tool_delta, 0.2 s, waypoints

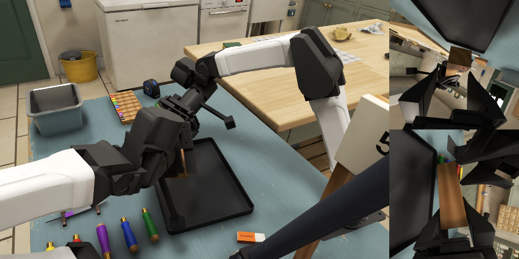R -36 434 516, -61 46 -65, -26 -88 -39, 38. L -29 428 449, 19 44 88, -97 24 9, 66. Camera 568, 2 60 80, 100 -3 0

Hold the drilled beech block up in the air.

R500500500500500500490 L491514481495500494500
